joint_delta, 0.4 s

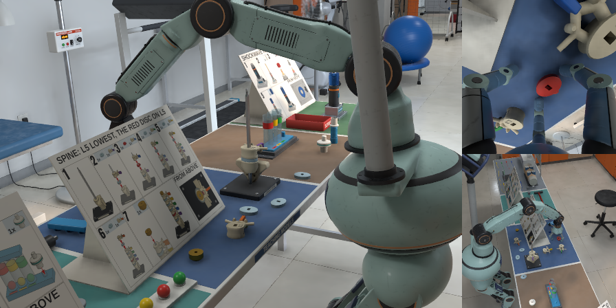R joints -12 57 70 -2 45 10, 584 136 15, 0 0 -100, 100 8 0, 71, tips 0 -43 147, 38 22 146, -38 22 146. Torso joints 272. Base. Camera -329 1204 590, 46 -83 -32, -88 -47 -5

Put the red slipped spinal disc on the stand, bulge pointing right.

R500503496500502500474t500514500i490494500m510494500 B500500500
